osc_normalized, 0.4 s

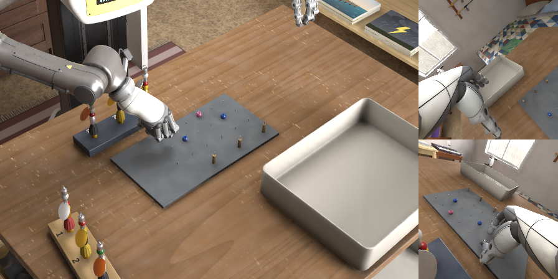R 628 -176 40, -8 20 -98, 89 46 2, 12, tips 16 30 122, 18 71 124, 7 47 80, -11 44 71. L 678 135 323, 0 0 -100, -100 0 0, 104, tips 9 10 133, 25 -112 135, 6 -113 135, -11 -113 131. Camera 1686 -809 1203, -58 43 -69, 56 83 5

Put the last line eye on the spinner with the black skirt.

[-0.005, 0.007, -0.048, 0.000, 0.000, 0.000, 0.76, 0.000, 0.000, 0.000, 0.000, 0.000, 0.000, 0.000, 0.000, 0.000, 0.000, 0.000, 0.000, 0.000, 0.000, 0.000, 0.000, 0.000, 0.000, -1.00, 0.000, 0.000, 0.000, 0.000, 0.000, 0.000, 0.000, 0.000, 0.000, 0.000, 0.000, 0.000]
